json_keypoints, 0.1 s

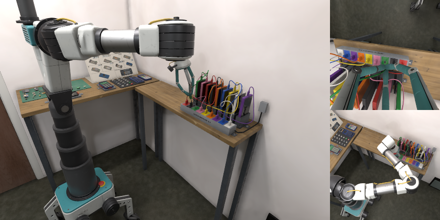R 542 -335 979, 21 -21 -96, 47 88 -9, 0, tips 0 -3 201, 5 4 201, -7 7 200. Base. Camera -151 -924 1358, 58 66 -47, 75 -66 0
{"arm": {"points": [516.9, -309.3, 1093.7, 537.0, -343.3, 979.9, 546.4, -325.8, 978.1], "thumb": [0.0, -3.0, 200.8], "index": [4.9, 3.6, 200.6], "middle": [-7.4, 6.5, 200.2]}, "base": [0.0, 0.0, 0.000]}

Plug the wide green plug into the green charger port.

{"arm": {"points": [546.5, -314.1, 1088.2, 540.6, -349.4, 972.9, 560.3, -331.3, 969.5], "thumb": [0.0, 10.2, 195.7], "index": [-10.0, -5.3, 194.4], "middle": [6.7, -4.4, 194.1]}, "base": [0.1, 0.0, 0.000]}
